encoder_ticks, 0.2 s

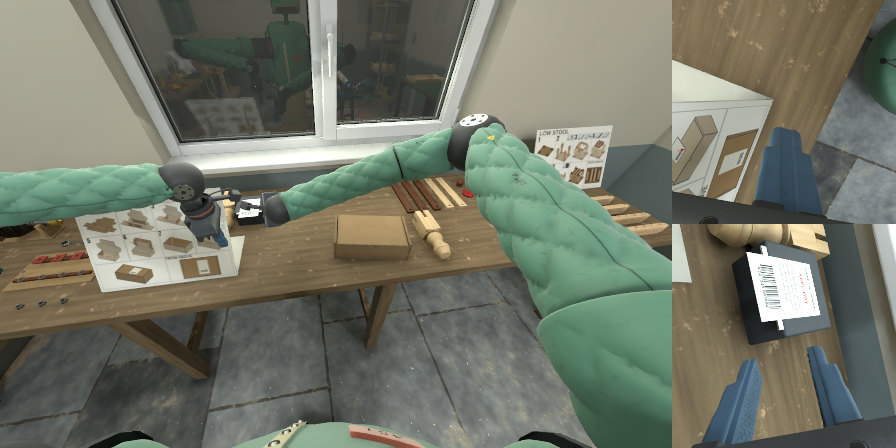R joints 93 10 -114 102 24 -50 19, 776 262 138, 67 48 -57, 61 10 79, 36. L joints 104 71 -112 133 85 -76 -11, 571 325 190, 6 -5 -100, -95 -30 -4, 0. Torso joints 722. Base. Head 0 43. Camera 146 6 666, 73 0 -69, 0 -100 0
3103,2159,755,3209,2323,1476,2262,36,3236,2856,768,3556,3017,1185,1920,0,722,0,0,2048,2048,2537

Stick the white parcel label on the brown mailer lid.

3037,2119,768,3148,2178,1478,2287,36,3252,2925,760,3545,3031,1144,1736,0,722,0,0,2048,2049,2536
